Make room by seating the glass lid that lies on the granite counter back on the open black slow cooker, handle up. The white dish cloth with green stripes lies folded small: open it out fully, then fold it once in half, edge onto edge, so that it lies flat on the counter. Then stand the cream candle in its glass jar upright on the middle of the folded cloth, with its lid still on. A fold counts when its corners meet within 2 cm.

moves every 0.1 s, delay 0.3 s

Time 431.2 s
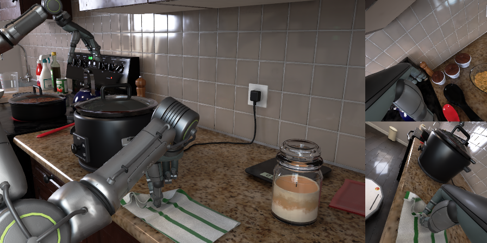C515 R485593427501600496468504595000t518544648i519566650m507552589r488548579l474547571e447563343 L392521607500600500427500432114t518513647i525376648m505376649r485375645l467377622e308512557

Rt500507498i500495499
Rt501511496i501491497m500500498r500500498l501500499
Rt501515495i502487496m500500496r500500496l501500497
R500501499t502516494i503486495
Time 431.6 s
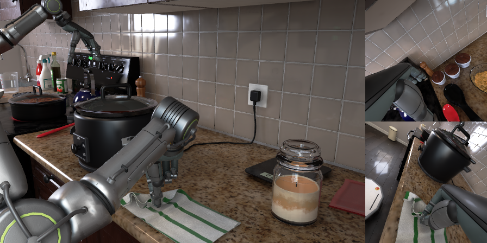C515 R485593427502600496468504595000t518546650i520564650m507552589r488548579l474547571e447563343 L392521607500600500427500432114t518513647i525376648m505376649r485375645l467377622e308512557

R500495500m500500496r500500496l501500497
R499483502501501500500t501516495m500500496r500500497l501501497
R499473505501502500500t501516495m500500496r500500497
R499467507501503500500i501486495m500500496r500501497l500500497
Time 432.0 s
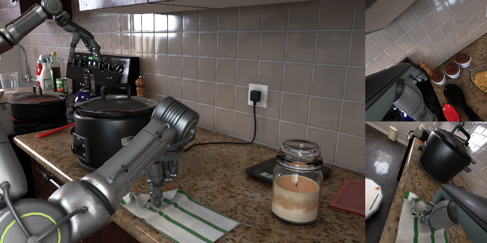C515 R485593427502600496468504595000t517546649i520563650m507552585r488548575l475547568e447563343 L392521607500600500427500432114t518513647i525376648m505376649r485375645l467377622e308512557

R499472506501503501500m500500496r500501497l500500497
R499482504m500500496r500501497
Rm500500497r500501497l500501498
Rm500501497l500501498
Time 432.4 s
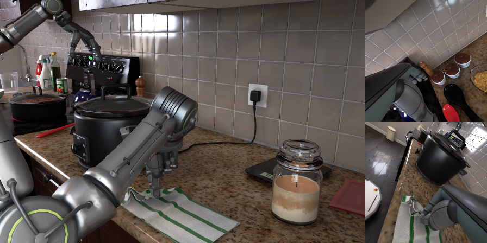C515 R484587428502600497469503595000t518546649i520564650m508552580r488548572l475548565e450562344 L392521607500600500427500432114t518513647i525376648m505376649r485375645l467377622e308512557

Rr499501498
Rm500501499r499502499l500501499
R500497499
R499490504501501500500r500502499
